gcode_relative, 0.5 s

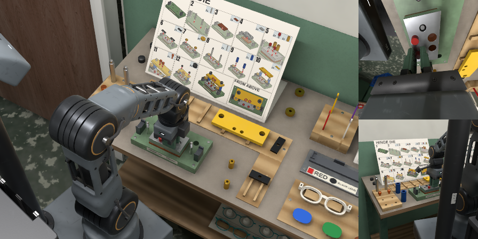R 327 40 71, 0 0 -100, 98 22 0, 12. Base. Camera -248 -487 1152, 47 41 -78, 67 -74 1

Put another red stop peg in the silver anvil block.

G91 G1 X0.0 Y0.0 Z-6.2 A0.0 B0.0 C0.0 S0.4
